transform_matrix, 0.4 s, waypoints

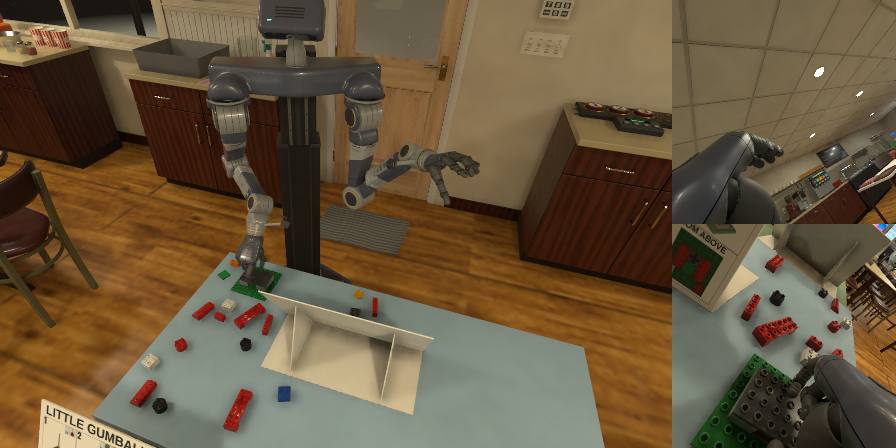R 320 -160 33, 3 5 -100, 91 -42 0, 31, tips 16 14 109, 16 76 109, 7 45 63, -11 43 56, -23 41 52. L 466 389 448, 89 24 -37, -36 -9 -93, 96, tips 15 12 123, 21 -106 124, 4 -106 125, -13 -107 122, -28 -104 102. Base. Camera 1244 -9 955, -78 10 -61, 10 99 3
right matrix: 0.415 0.909 0.027 0.320 0.908 -0.416 0.052 -0.160 0.059 0.003 -0.998 0.033; gripper: 0.031; thumb: 0.016 0.014 0.109; index: 0.016 0.076 0.109; middle: 0.007 0.045 0.063; ring: -0.011 0.043 0.056; little: -0.023 0.041 0.052
left matrix: 0.260 -0.363 0.895 0.466 -0.966 -0.095 0.242 0.389 -0.003 -0.927 -0.375 0.448; gripper: 0.096; thumb: 0.015 0.012 0.123; index: 0.021 -0.106 0.124; middle: 0.004 -0.106 0.125; ring: -0.013 -0.107 0.122; little: -0.028 -0.104 0.102
base: 0.000 0.000 0.000

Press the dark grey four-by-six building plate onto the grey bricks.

right matrix: 0.416 0.909 0.028 0.321 0.908 -0.416 0.052 -0.160 0.058 0.004 -0.998 0.026; gripper: 0.028; thumb: 0.016 0.016 0.107; index: 0.016 0.077 0.107; middle: 0.007 0.044 0.073; ring: -0.010 0.040 0.064; little: -0.021 0.039 0.058
left matrix: 0.260 -0.363 0.895 0.467 -0.966 -0.095 0.242 0.390 -0.003 -0.927 -0.375 0.448
